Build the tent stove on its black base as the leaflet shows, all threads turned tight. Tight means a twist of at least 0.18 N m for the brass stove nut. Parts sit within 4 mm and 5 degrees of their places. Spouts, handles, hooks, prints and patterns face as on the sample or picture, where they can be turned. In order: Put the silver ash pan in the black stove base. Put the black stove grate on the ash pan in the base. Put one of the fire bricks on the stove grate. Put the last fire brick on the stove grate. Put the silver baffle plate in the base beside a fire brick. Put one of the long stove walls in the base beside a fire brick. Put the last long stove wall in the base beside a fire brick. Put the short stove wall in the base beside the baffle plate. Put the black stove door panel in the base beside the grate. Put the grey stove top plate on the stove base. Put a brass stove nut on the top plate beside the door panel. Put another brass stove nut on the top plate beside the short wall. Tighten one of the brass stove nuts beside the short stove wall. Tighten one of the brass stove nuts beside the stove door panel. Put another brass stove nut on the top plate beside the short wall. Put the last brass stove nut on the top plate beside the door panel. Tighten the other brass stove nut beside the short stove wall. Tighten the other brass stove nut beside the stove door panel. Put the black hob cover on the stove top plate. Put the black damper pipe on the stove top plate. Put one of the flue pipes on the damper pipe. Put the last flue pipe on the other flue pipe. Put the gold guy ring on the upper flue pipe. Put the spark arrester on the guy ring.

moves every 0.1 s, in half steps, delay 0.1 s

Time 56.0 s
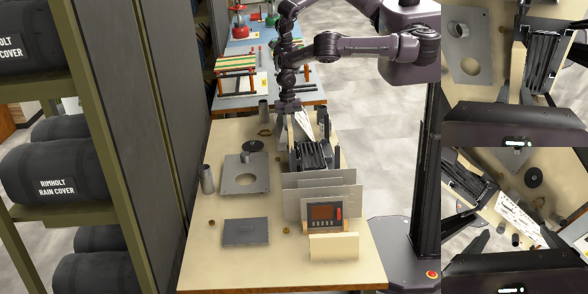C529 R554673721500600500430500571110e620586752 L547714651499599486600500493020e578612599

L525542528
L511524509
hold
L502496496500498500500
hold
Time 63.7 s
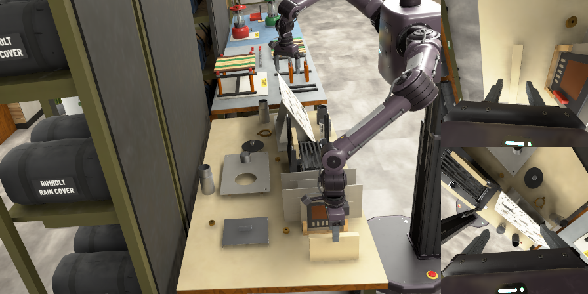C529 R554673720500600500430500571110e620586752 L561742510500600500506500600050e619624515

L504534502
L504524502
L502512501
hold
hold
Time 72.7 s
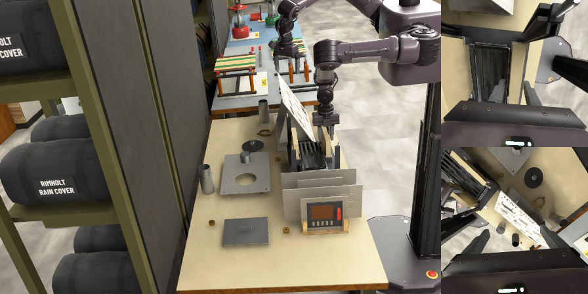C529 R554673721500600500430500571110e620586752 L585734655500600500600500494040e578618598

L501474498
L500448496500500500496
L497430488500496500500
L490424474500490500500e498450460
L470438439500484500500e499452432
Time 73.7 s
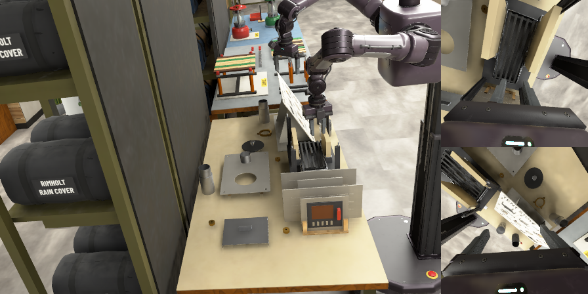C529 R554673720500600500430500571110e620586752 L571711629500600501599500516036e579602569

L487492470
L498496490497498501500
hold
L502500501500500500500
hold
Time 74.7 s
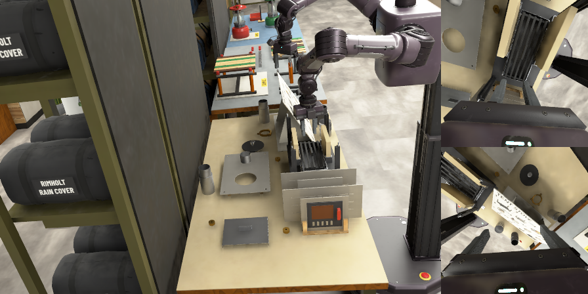C529 R553673727500600500435500576110e620586754 L560710630500600500599500513036e572601566

B541504453
B539504455
B534503460
B527502468
B517502478
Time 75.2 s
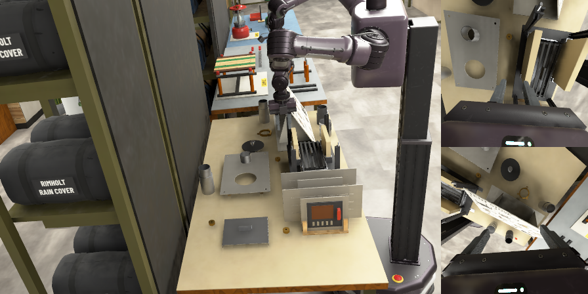C529 R547673747500600500448500586110e619586762 L538710650500600500600500497036e539601585

B507501490
hold
hold
hold
hold
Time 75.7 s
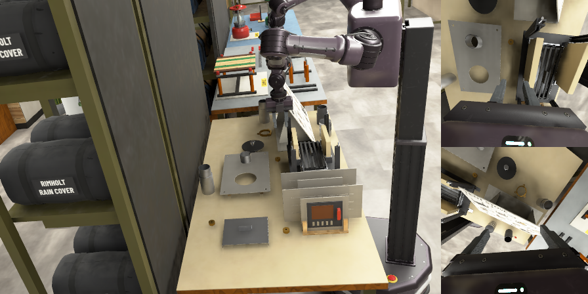C529 R549673750500600500451500587110e620586764 L537709653500600500600500494036e533601590

hold
hold
hold
hold
hold
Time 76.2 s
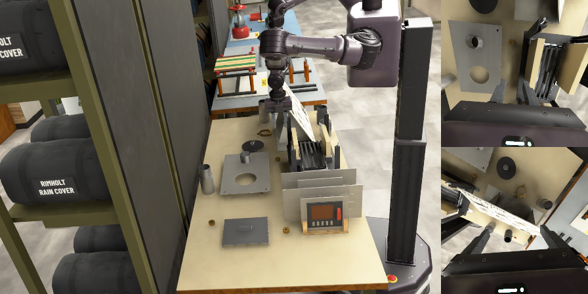C529 R548673750500600500451500587110e619586763 L536710653500600500600500494036e533601590

L492506474500490500500
L477516448500478500500
L464526423500468500500
L455530404500462500500
L452532396502458501500e517544403
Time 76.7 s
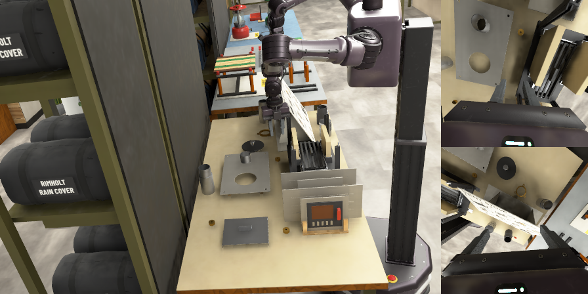C529 R548673750500600500451500587110e619586763 L530714641500600500599500513036e533603581

L453534394500454500500e524556401
L452534391500454500500e531548415
L449534392500456500500e535540421
L451534393500456500500
L451536393499454502500
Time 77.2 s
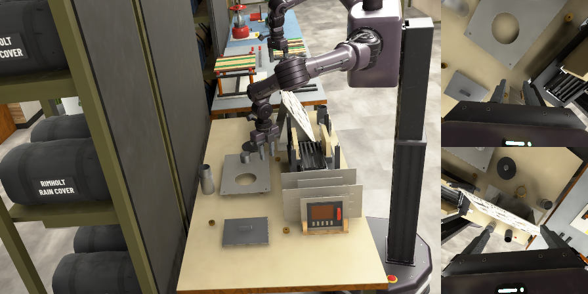C529 R548673750500600500451500587110e619586763 L516724611501600501584499554036e541616554

L453536394499454502500
L450532395499454502500
L450532395500456500500
L450534395500456500500e502512496
L452538396499454502500
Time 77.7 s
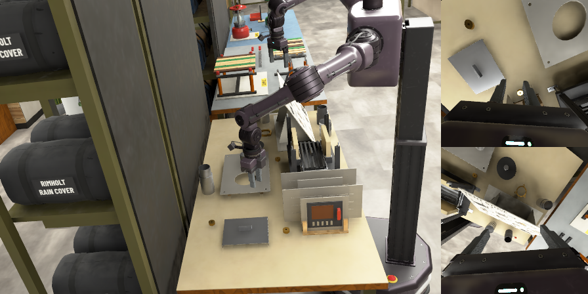C529 R548673750500600500451500587110e619586763 L502734581501600501553499585036e549621543

L452540400499454502500
L459552405498456499500
L461560419500460500500
L473560447499466502500
L488550473499476502500
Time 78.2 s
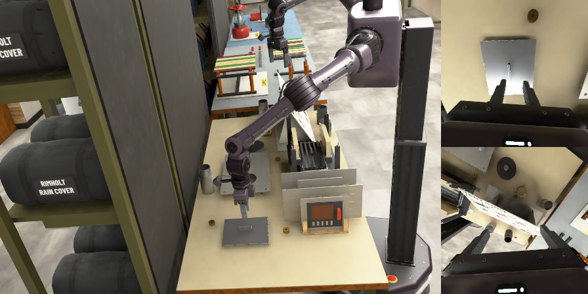C529 R548673750500600500451500587110e619586763 L489749555501600501514499599036e547629547

L498528490499488502500
hold
hold
hold
hold
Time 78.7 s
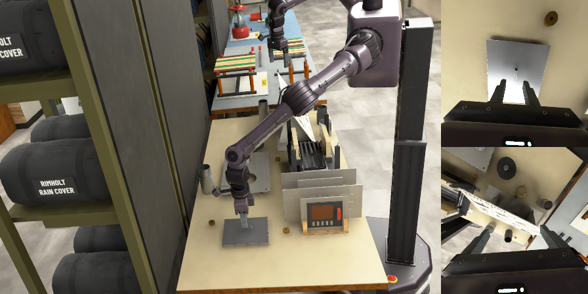C529 R548673750500600500451500587110e619586763 L488755553500600500506500600036e546635551

hold
L503498503
L502496505
hold
hold
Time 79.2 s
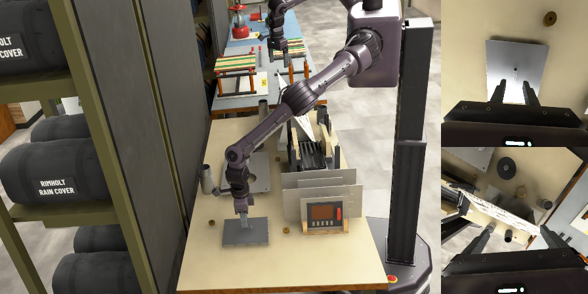C529 R548673750500600500451500587110e619586763 L488754553500600500506500600036e546635551

L504498502
hold
L502506501
L500520500
L502530501
L503530499
L502522501
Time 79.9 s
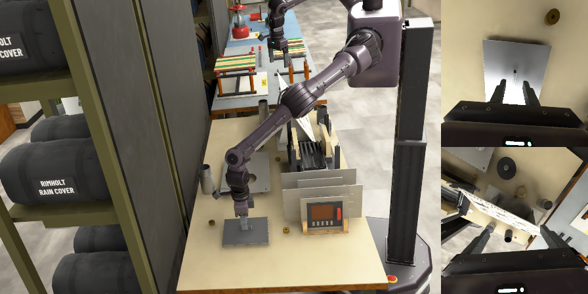C529 R548673750500600500451500587110e619586763 L488759553500600500506500600036e545638554

hold
hold
L503496499499500502464
hold
hold
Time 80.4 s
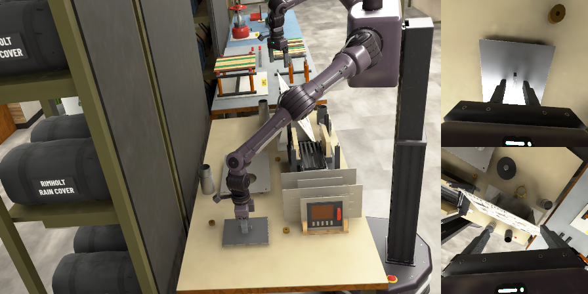C529 R548673750500600500451500587110e619586763 L488762553500600500506500600036e545641555

hold
hold
hold
hold
hold
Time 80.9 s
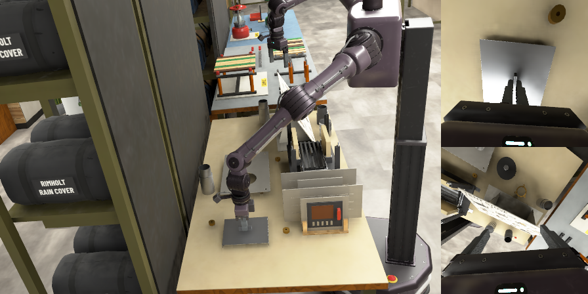C529 R548673750500600500451500587110e619586763 L488762553500600500506500600006e545641555

L504474502500502500500
L505446509500506500500e496458479
L506426536500516500500e497442477
L510416566500526500500
L513420593500532500500
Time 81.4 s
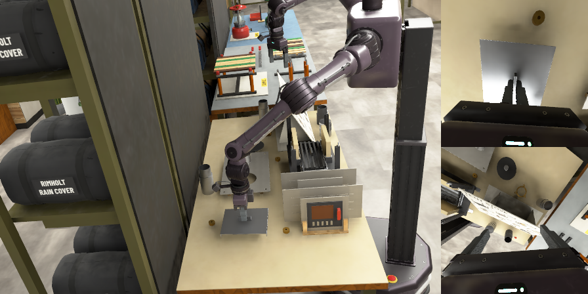C529 R548673750500600500451500587110e619586763 L488751559500600500515500599006e545633550

L515434609500534500500
L514446616500534500500e477472527
L514450618501534498500
L516454617501536498500
L523456617500536500500
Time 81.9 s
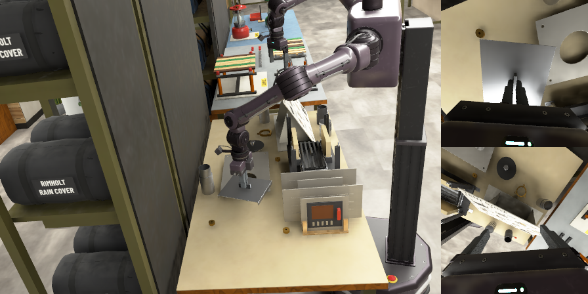C529 R548673750500600500451500587110e619586763 L492735589500600500547500589006e543622552

L530456614500534500500
L538454611502534501500e474478548
Re495500498 L552454606502534501500e479476548
L560452601500534500500e482480547
L573452591500534500500e485480544
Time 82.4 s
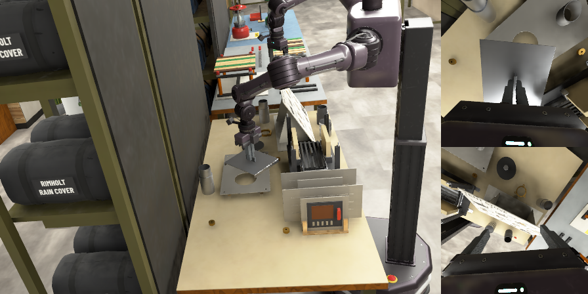C529 R548673750500600500451500587110e620586763 L502723620500600500573500568006e537617563

L584454583501534498500e487478538
L593456572501534498500e490482537
L600456562500534500500e492482534
L605456553500534500500e493482536
L609458546501534498500e493482541
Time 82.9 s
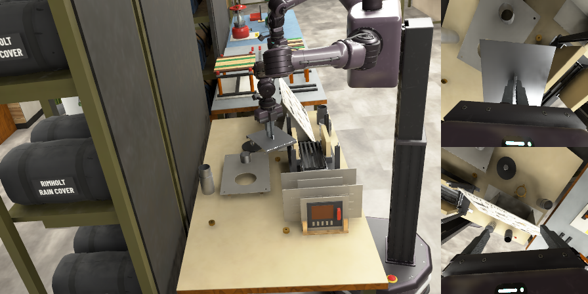C529 R548673750500600500451500587110e620586763 L527711641500600500592501540006e534611573

L612462543501534498500e493484550
L615468542500534500500e492486558
L614478539500534500500e494492572
L607488541501534498500e500486583
L585516531501528498500e503500578
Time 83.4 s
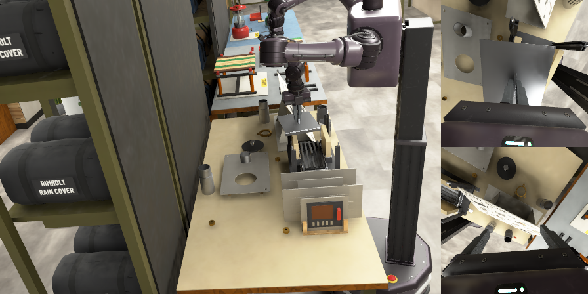C529 R548673750500600500451500587110e619586763 L555703652500600500599501511006e532607589

L557542519500522500500e499524556
L530552507e501536538
L508550497e501532518
L500528496
L499506497502502501500
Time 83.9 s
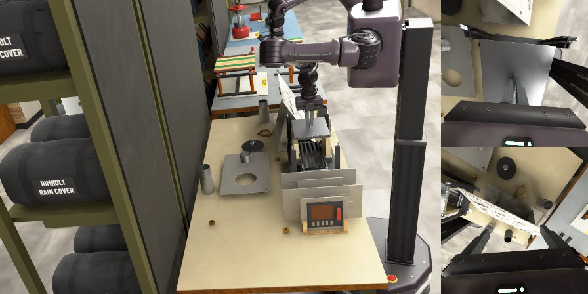C529 R548673750500600500451500587110e619586763 L568715657500600499600500494006e532612603

hold
L503496497500500500500
hold
hold
L500498496
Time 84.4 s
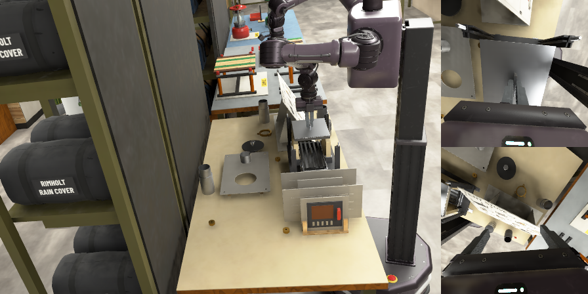C529 R548673750500600500451500587110e620587763 L568716658500600500600500494006e532613603

L501498494
hold
hold
hold
L501500498
L500504500
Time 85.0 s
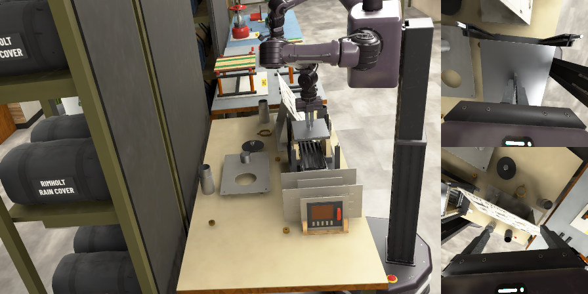C529 R548673750500600500451500587110e619587763 L568716657500600500600500494006e532613603

L501514498
L501522498
L501524498
L502520496
L502510496
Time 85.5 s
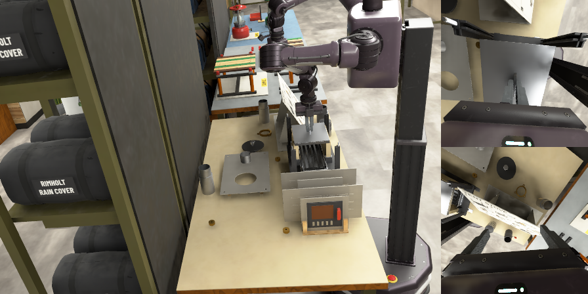C529 R548673750500600500451500587110e619587763 L568721657500600500600500494006e532617604

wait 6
L503500499500500500520
hold
hold
hold
hold
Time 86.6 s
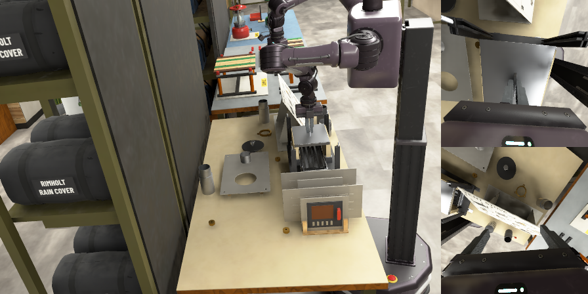C529 R548673750500600500451500587110e619587763 L568723657500600500600500494006e532618604

L502498496
hold
hold
L501474498500498500500
L498450495500494500504
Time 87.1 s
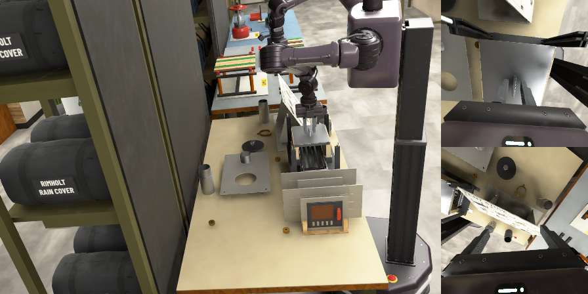C529 R548673750500600500451500587110e619587763 L568722657500600500600500494026e532618604

L481436474500480500500e496454455
L463432451500462500500
L442452424500452500500
L426480406500450500500
L420496399500450500500
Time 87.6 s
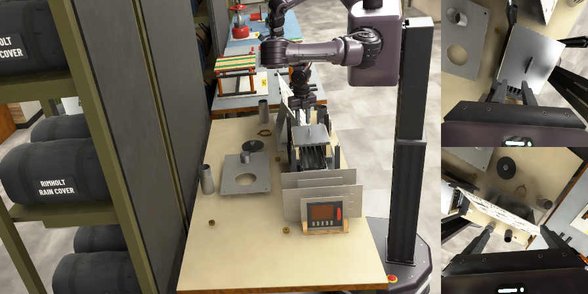C529 R548673750500600500451500587110e619586763 L558707645500600500597500524030e532608587

L421504402500448500500e536504378
L421506402500448500500e545502393
L421504402500448500500
L421504402497448501500
L421506402497448501500
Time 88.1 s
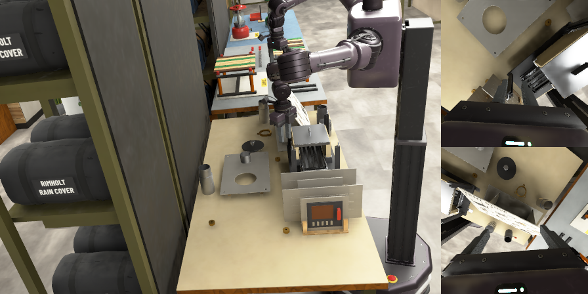C529 R548673750500600500451500587110e619586763 L535708617500600501573499568030e543609552

L422506404499450502500e541508448
L426504410500454500500e531504464
L440504428500462500500
L460502447499472502500
L479498473499484502500
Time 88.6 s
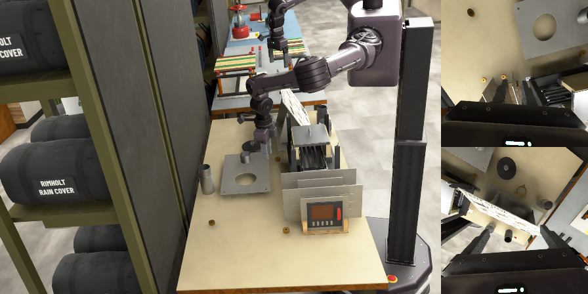C529 R548673750500600500451500587110e619586763 L515710594501600501538499593030e554612538

hold
hold
hold
hold
hold
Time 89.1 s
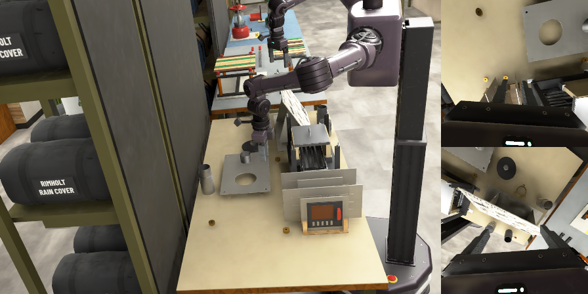C529 R548673750500600500451500587110e619586763 L514710592500600500534500594030e555612537

hold
L504498502
hold
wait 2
B497498504
B487492516
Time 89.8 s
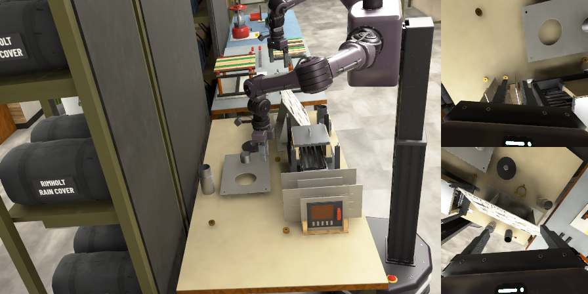C529 R548673750500600500451500587110e619586763 L514710592500600500534500594030e555612537

L504498500 B473485533
L513494501499500502500 B462478547
B455474554
B454473554
B460476549
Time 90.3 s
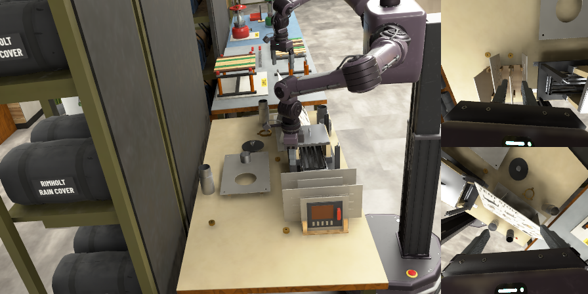C529 R553672739500600500437500578110e621586764 L544710577500600500519500598030e588612530

B470481538
B482489523
hold
hold
hold
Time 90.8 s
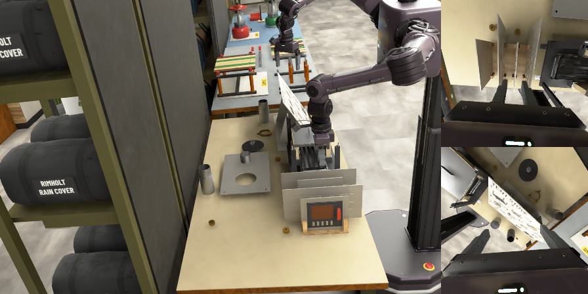C529 R557673734500600500430500572110e621586764 L564709572500600500509500600030e617612530

hold
hold
L510494502
hold
hold
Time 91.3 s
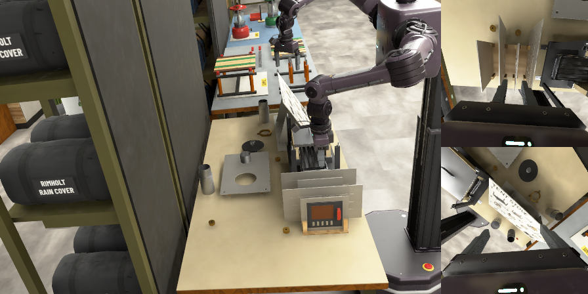C529 R557673733500600500430500572110e622586764 L563710572500600500509500600030e617612529

hold
hold
L503512497500498500500
L502522495500494500500
L502516496
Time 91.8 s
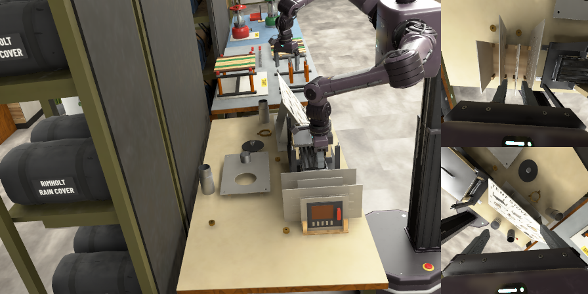C529 R556673733500600500430500572110e622586764 L563712571500600500508500600030e616613529

hold
hold
hold
L502516486
L499536469
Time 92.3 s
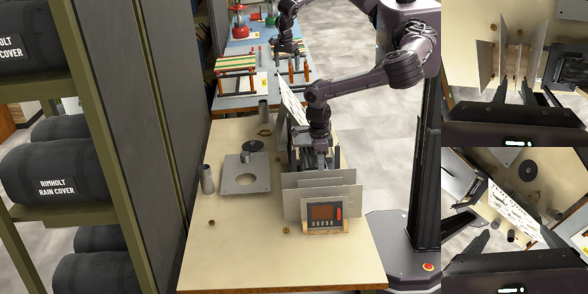C529 R556673733500600500430500572110e622586764 L562714571500600500507500600030e616613529

L497552457
L495560452
L498562464
L498560484
L502550496499500502500
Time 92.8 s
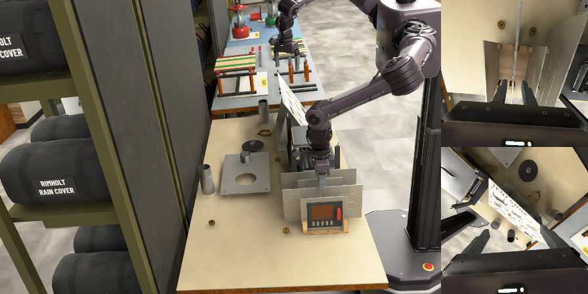C529 R556673733500600500430500572110e622586764 L561730560501600500506500600030e616618530

L503538499
L502520501
L504504502
hold
L502498501500500500470
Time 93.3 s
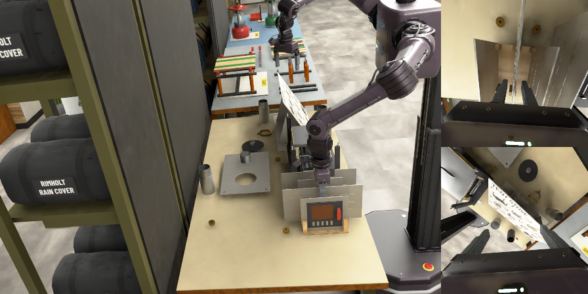C529 R556673733500600500430500572110e622586764 L561737560500600500506500600030e613621531

L502498501
hold
hold
hold
hold
hold
